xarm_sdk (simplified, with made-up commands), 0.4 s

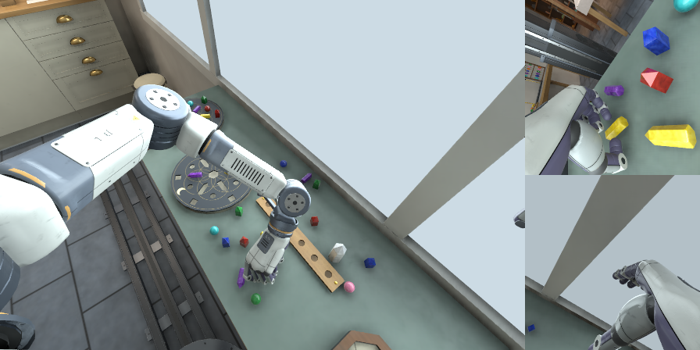R 641 -63 395, 0 0 -100, 100 0 0, 96, tips 15 -12 123, 21 106 124, 4 106 125, -13 107 122, -28 104 102. L 381 141 5, -2 -35 -94, 100 3 -4, 16, tips 17 -25 106, 17 -69 107, 6 -43 74, -10 -40 66, -21 -39 59. Camera 276 11 632, 35 49 -79, 81 -59 -1
right.set_servo_cartesian([640.9, -62.6, 395.3, -180.0, 0.0, 90.0])
right.set_gripper_position(850)
right.move_thumb(14.9, -12.0, 123.1)
right.move_index(21.1, 105.6, 124.2)
right.move_middle(3.9, 106.3, 125.3)
right.move_ring(-12.6, 106.7, 121.6)
right.move_little(-28.1, 104.4, 102.2)
left.set_servo_cartesian([381.4, 141.0, 4.7, -177.8, 20.3, 92.2])
left.set_gripper_position(145)
left.move_thumb(16.6, -24.7, 106.1)
left.move_index(17.1, -68.7, 107.4)
left.move_middle(6.4, -43.4, 73.9)
left.move_ring(-10.2, -39.9, 66.2)
left.move_little(-21.2, -39.3, 59.4)

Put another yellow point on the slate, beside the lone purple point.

right.set_servo_cartesian([641.0, -62.8, 395.1, -180.0, 0.0, 90.0])
left.set_servo_cartesian([381.3, 140.9, -3.2, -177.9, 20.2, 92.2])
left.set_gripper_position(140)
left.move_thumb(17.2, -22.1, 106.2)
left.move_index(17.7, -60.7, 107.5)
left.move_middle(6.4, -43.5, 73.2)
left.move_ring(-10.2, -39.9, 66.1)
left.move_little(-21.6, -39.2, 59.4)
